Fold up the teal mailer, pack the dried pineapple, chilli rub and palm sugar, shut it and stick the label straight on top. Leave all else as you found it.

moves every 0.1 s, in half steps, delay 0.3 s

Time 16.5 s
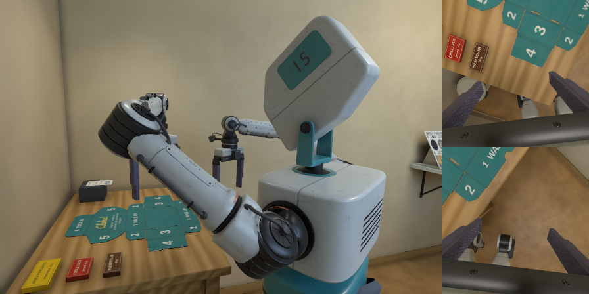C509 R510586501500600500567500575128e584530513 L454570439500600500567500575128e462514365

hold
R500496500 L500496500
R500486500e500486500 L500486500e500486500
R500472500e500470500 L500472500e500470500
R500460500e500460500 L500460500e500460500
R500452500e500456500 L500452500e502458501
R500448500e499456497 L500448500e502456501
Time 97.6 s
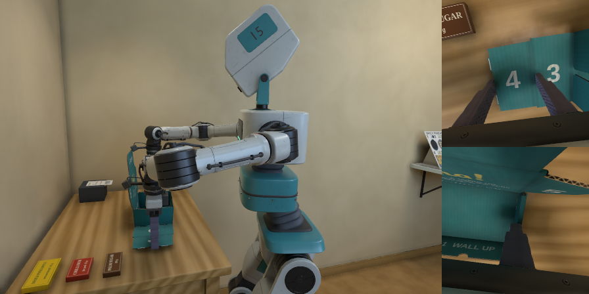C509 R427601532499600500476500597000e477537588 L448615454498600508476492597077e480533382

L491448524509500503500
R502516501 L491446531509500503500
L489440543
L485440552
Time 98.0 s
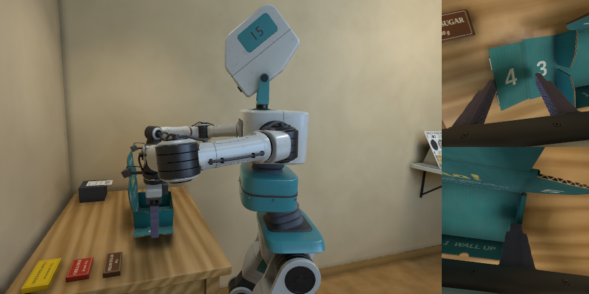C509 R427601531499600500476499597000e477537588 L448605457497599513476486596077e480529380

L484444562496502499500
L482450568491502497500e459464579
L480460572486500497500e459462594
L482470566486500497500
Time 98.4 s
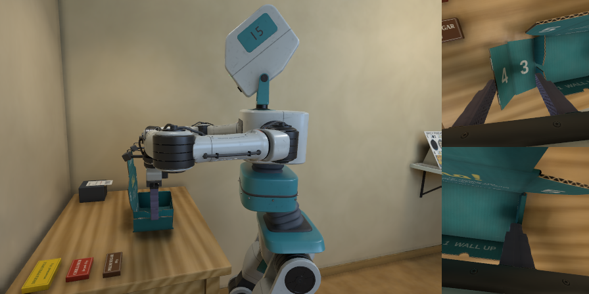C509 R427601531499600501476499597000e477537588 L445592467497599514476485596077e475524388

L489484541490500498500
L495496515
hold
hold
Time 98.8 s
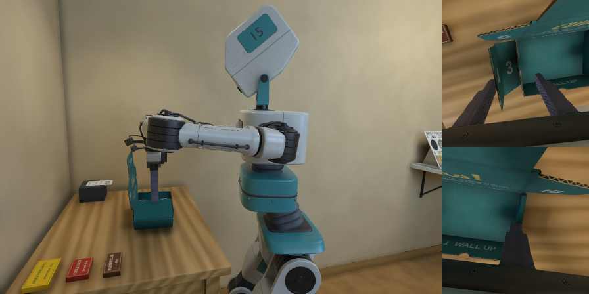C509 R427601531499600500476499597000e477537588 L442586480499600505476495597077e468518406

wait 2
L497502501
L495504502
hold
L497502501
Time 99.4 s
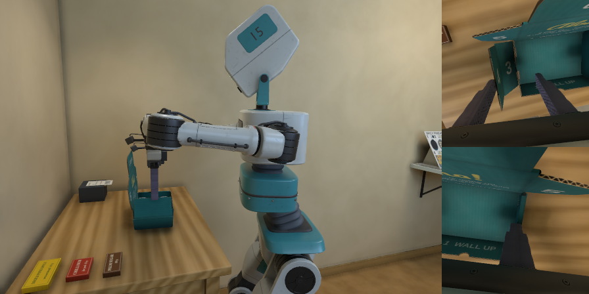C509 R427601531499600500476499597000e477537588 L442586480499600505476495597077e468518406

hold
hold
L500502494
L508508460
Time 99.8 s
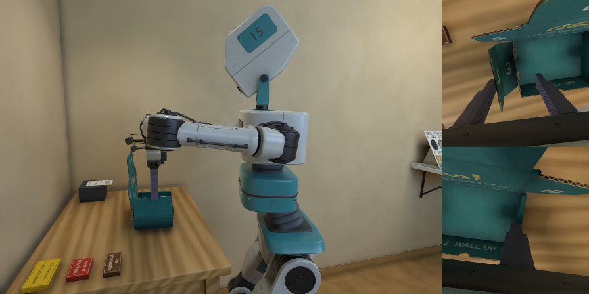C509 R427601531499600500476499597000e477537588 L442586480499600505476495597077e468518407

L517512425498500499500
L521514408496500499500
L522514406494500498500e537498422
L522514404
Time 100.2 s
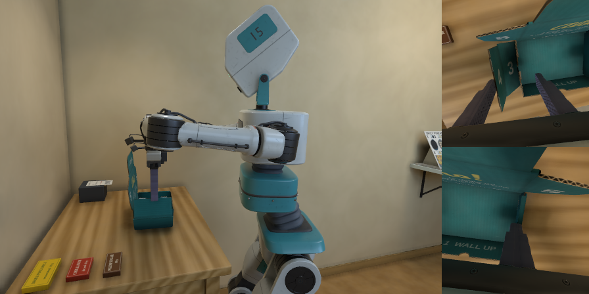C509 R427601531499600500476499597000e477537588 L443587474498600504476495597077e471519399

L520514405495500496500
L519524407
L519536413496500499500
L516554427
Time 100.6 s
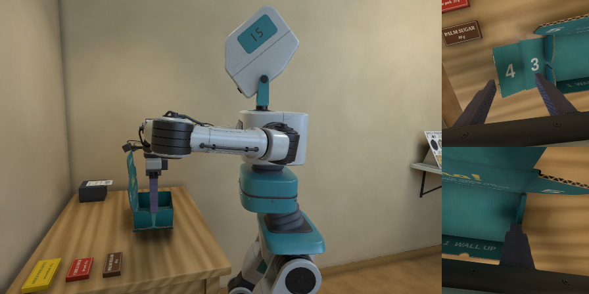C509 R427601531499600500476499597000e477537588 L448589453499600502476498597077e480520382

L512572445
Re502504501 L505588470e514530486
Re502502501 L498588493e497528503
L495544515
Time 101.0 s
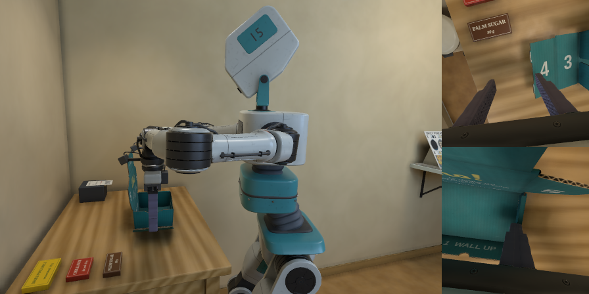C509 R427601531499600500476499597000e477537588 L452599436500600500476500597077e489526370

L490494533
L485458546499500502500
L486442557499500504500
L481440570498500506500
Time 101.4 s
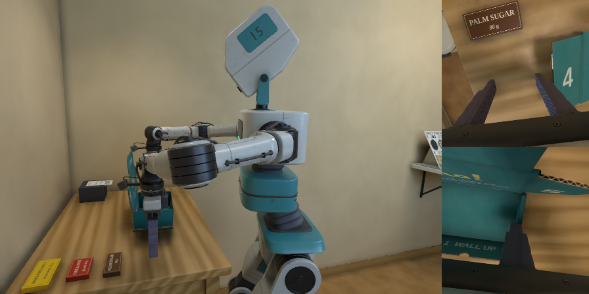C509 R427601531499600501476499597000e477537588 L452612436500600500476500597077e487529372

L480446578497500508500
L479460586497500508500e452476572
L476472594e453478581
L475484597499500502500
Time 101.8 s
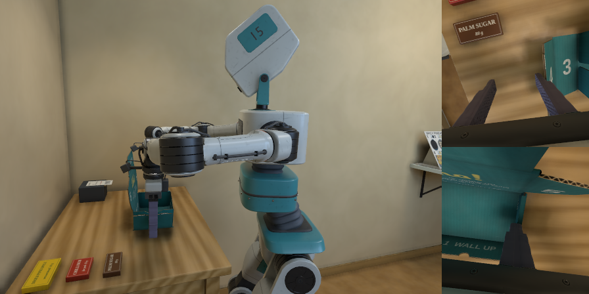C509 R427601531499600501476499597000e477537588 L449600448497600499476500597076e479524382

L476498595
L479520588
L481536574500500500500
L486542557
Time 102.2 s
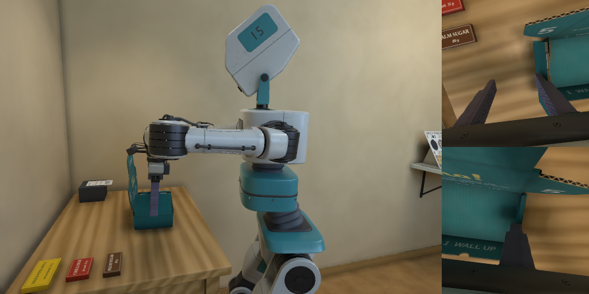C509 R427601531499600501476499597000e477537588 L444592468493600498476500597076e470521400

L490544539
L493558519
L496568505e498530510
L499570496e501528503
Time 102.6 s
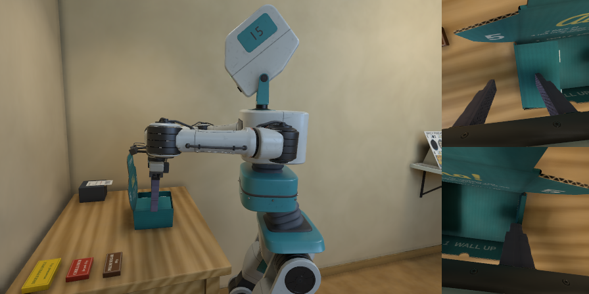C509 R427601531499600500476499597000e477537588 L441599482494600498476501597076e466526413

L502564490e502526494
L499540491e501520496
Le501508498
hold
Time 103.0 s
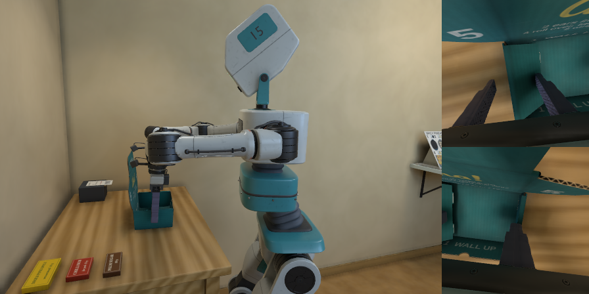C509 R427601531499600500476499597000e477537588 L440612483493600498476500597077e466532413

L499502497
L499502497498500499460
L498502499498500499460
L497500501500500500460
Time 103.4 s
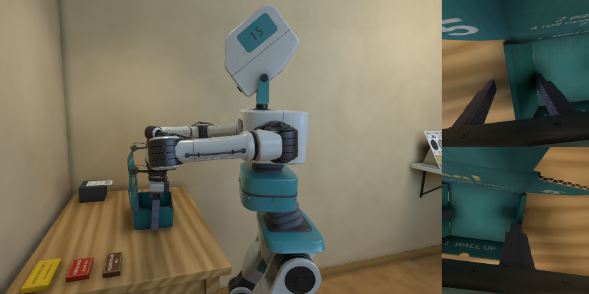C509 R427601531499600500476499597000e477537588 L441616482493600499476500597077e467533413

hold
L500502500500500500460
R501518503 L501502498498500499461
hold
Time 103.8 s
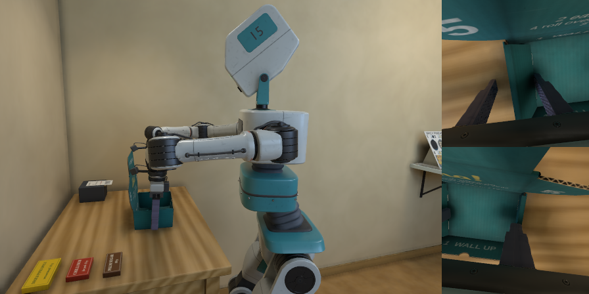C509 R427601531499600500476499597000e477537588 L440616482493600498476500597050e467533413

hold
hold
L499506504
hold
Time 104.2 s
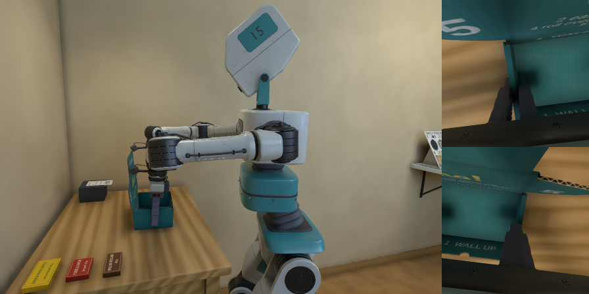C509 R427601531499600500476499597000e477537587 L441616482493600499476500597009e467533413

hold
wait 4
R507490492496498511500 L499506504500500500506
R515466482489494526500 L499504502
R522464470483488530500 L500504500
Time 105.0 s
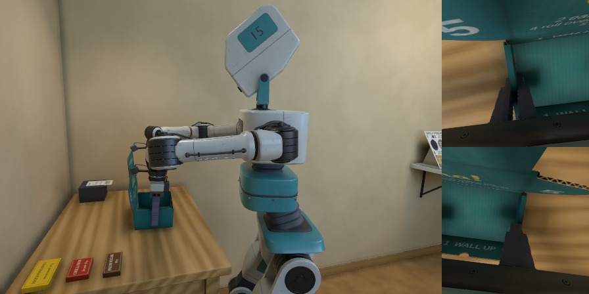C509 R427601531499600500476499597000e477537588 L441616482493600498476501597009e467533413

R527478461482482525500
R528492457481480523500
R528496457480480525500
R528498457480478525500
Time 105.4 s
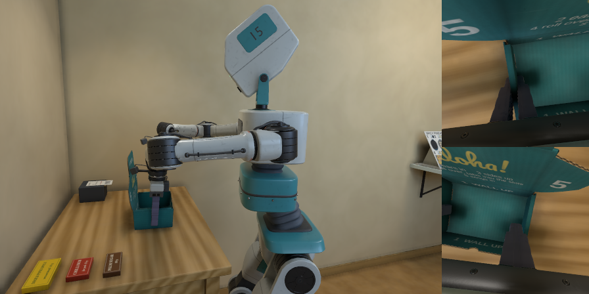C509 R432595525480597489468504595000e483537597 L440616482493600498476500597009e467533413

R528498457481478523500
R528498457481480523500
R528498457481480523500
R528498457480478525500
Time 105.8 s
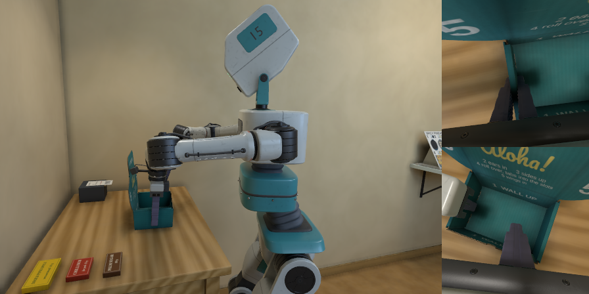C509 R438594516466589471452509587000e491540604 L440616482493600498476500597009e467533413

R528498457480478525500
R531498456481480523500
R531498456481480523500
R527500456480480525500
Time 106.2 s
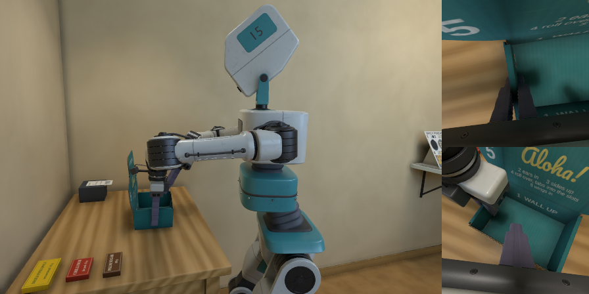C509 R444593506456577453437511577000e499544609 L440616482493600498476500597009e467533413

R524500458480480525500
R518504456482482521500
R510508450486484516500
R496516445
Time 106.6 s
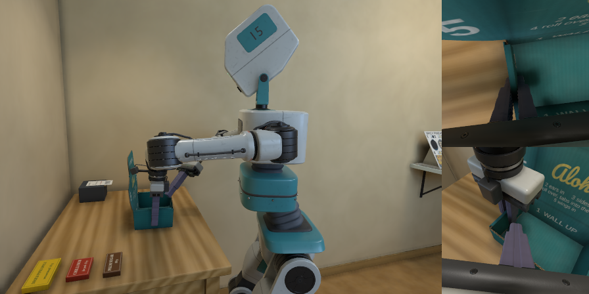C509 R450593497452560436424508565000e505549611 L441616482493600498476500597009e467533413

R489522449497498503500
R490522469 L500510500
R497522490500500500500 L500516500
R498518499 L500520500
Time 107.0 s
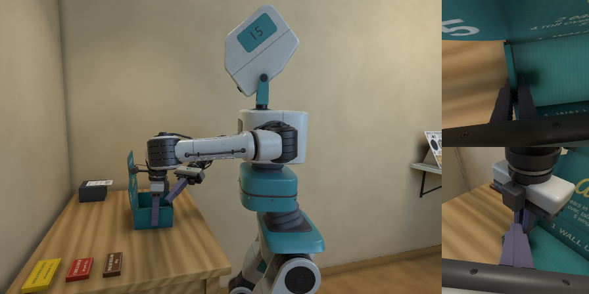C509 R451596485453552429419507559000e503558606 L441616482493600498476500597009e467533413

R497522501 L500524500
R498524506 L500526500
R497526508
R495528507 L500526500
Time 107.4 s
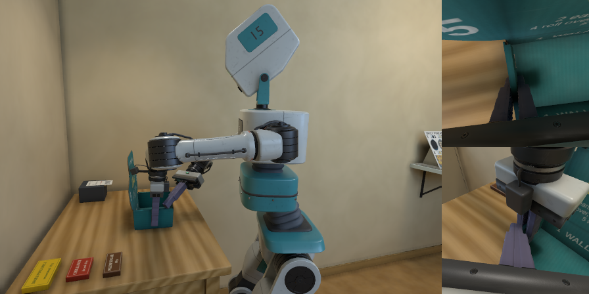C509 R450598483452550428419506558000e503560604 L440616482493600498476501597010e467533414

R497530508
hold
R497528509
R497518509 L500514500
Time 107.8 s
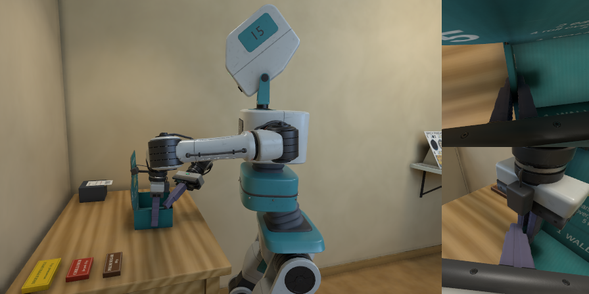C509 R450598483452549427418506558000e503561604 L440616482493600497476501597010e467533414

R496506516 L500506500
R501486543507504492500 L500504500
R507470569507506492500
R497470571511512487500
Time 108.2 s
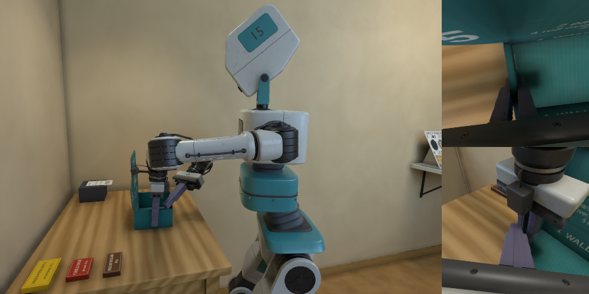C509 R450598485452550428419506558000e503560605 L440616482492600497476501597009e467533413

R482484561516520478500
R472494554520522475500
R470498553520522475500
R469500555520524475500e469466491
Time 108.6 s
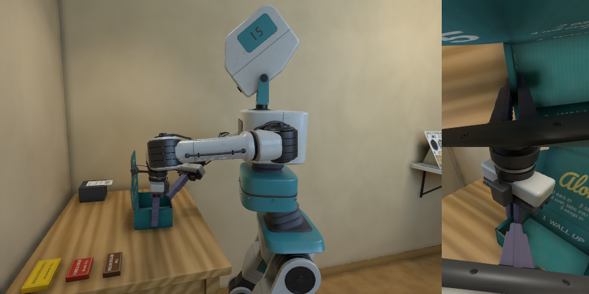C509 R449593499452561437426509566000e506549612 L440616482492600498476501597009e467533413

R470500553520524475500e468470488
R468500552519524477500
R468500552519522477500
R470500553520522475500
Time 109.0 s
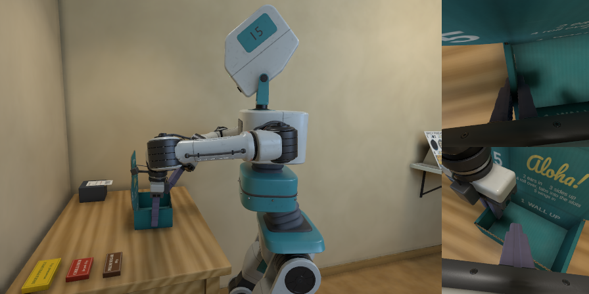C509 R443592510455577455440511580000e500542610 L440616482493600498476500597009e467533413

R470498553520524475500
R468498552521524478500
R468498552521524478500
R470500553519524477500
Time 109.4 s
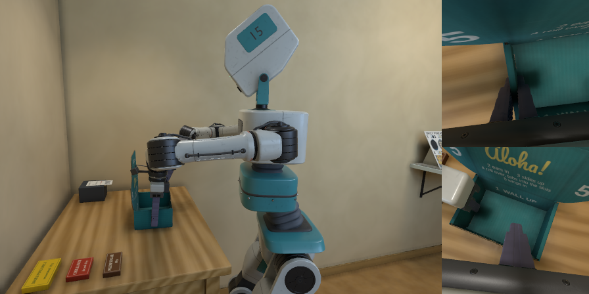C509 R436592523466591477459508591000e494538606 L440616482492600498476500597009e467533413

R471500549516522478500
R483500530511512487500
R494500511506504496500
hold
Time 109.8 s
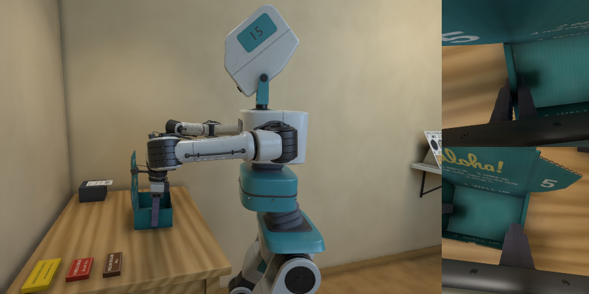C509 R430591533478597492474502597000e486535600 L440616482492600498476500597009e467533413

hold
hold
hold
L500502500501500498513
L500500500
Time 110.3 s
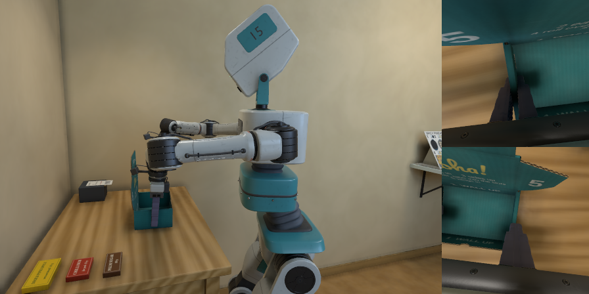C509 R429591534479598495476500597000e485534599 L440616482492600498476500597009e467533413

L500496500
L499488502
L499456502
L500424500
Re500502500 L500410500e500450494
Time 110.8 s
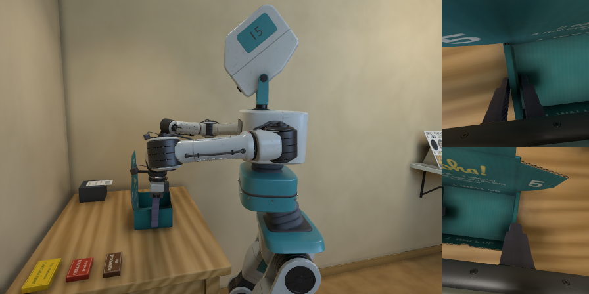C509 R429591534479598495476500597000e485534599 L440615482493600498476500597022e467533413

L500416500e501452498
L500448500
hold
L500500500
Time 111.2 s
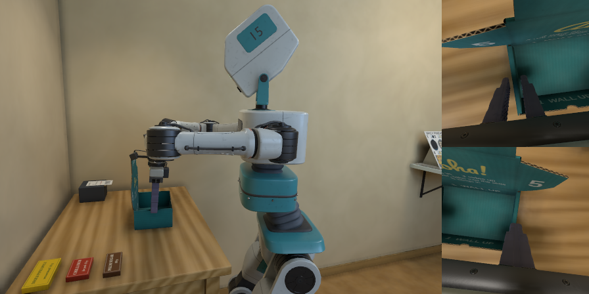C509 R429592534479598495476500597000e485535599 L440598482493600498476500597022e467524412

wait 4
L501500498
hold
hold
hold
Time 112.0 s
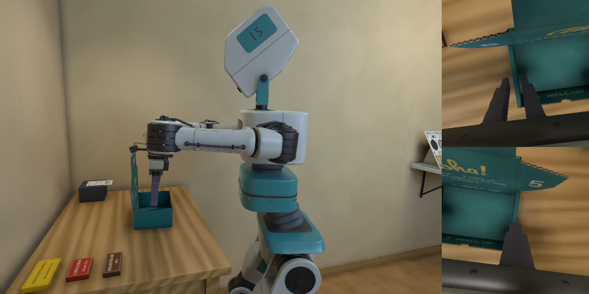C509 R429591534479598495476500597000e485535599 L440595482493600498476500597022e467523412

R498492540501500498500 L511500457499500504540
R496484580501498496500 L521500414498498506540
R497478597499498496500 L527500397499498508540
R498480589499500496500 L527500397497498508540e541488404
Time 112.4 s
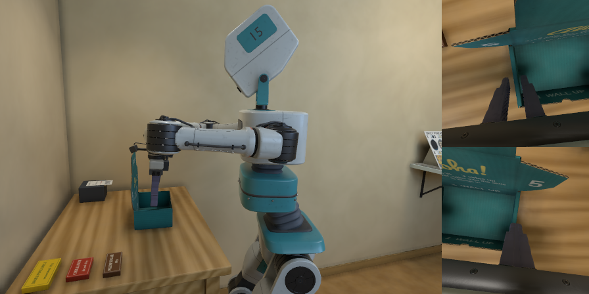C509 R429591537480598496476499597000e487534601 L441595479492600497476501597022e467522408

R499488555e526486522 L523500396497498508540
R499496519503500499500e508486507 L516500397497498508540
Re498494499 L498504399496498505540
L476510404496498505537
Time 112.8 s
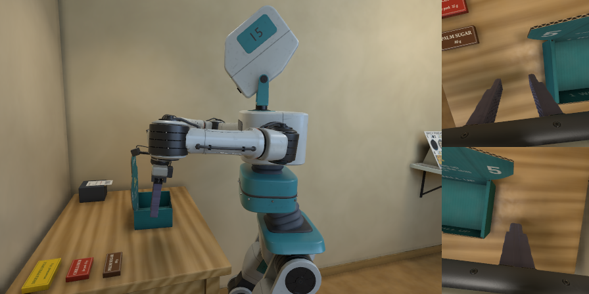C509 R428587555483598495475501597000e495532608 L447595456486599496474500597071e477520386

L444510420497498508500
R500498500 L423512438497498508500
L410516450495498507500
L405518457497498509500
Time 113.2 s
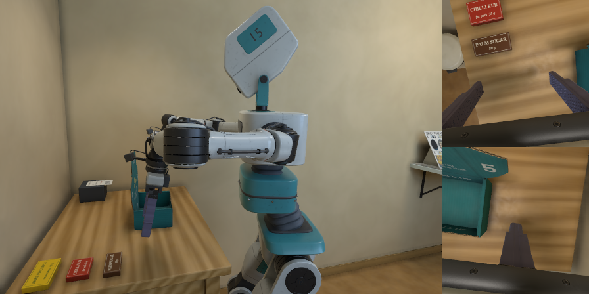C509 R428587555483598496475500597000e495531608 L442597436481598495473500596128e487522372

L404516459497498509500e486504514
L404514459497500509500
L404514459497500509500
L404518461498498510500
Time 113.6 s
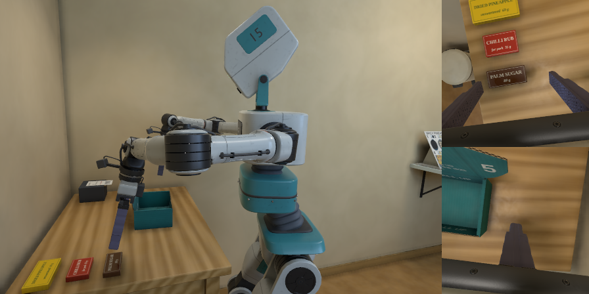C509 R428587555483598496475499597000e495531608 L422600426476597492472500596128e486524374

L404516461498498510500
L404516461497498509500e471512538
L404514461497498509500e468510546
L411514463498498510500
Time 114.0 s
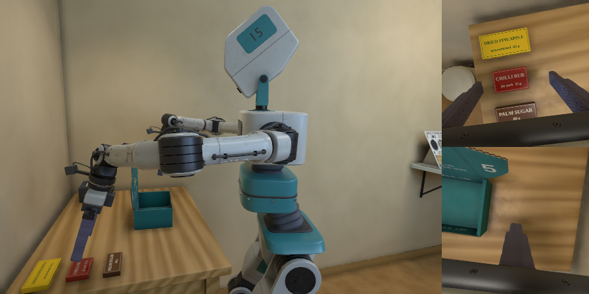C509 R428587555483598496475499597000e495531608 L401604416470595490471500596128e481528379

L444510478
hold
L497498503
hold
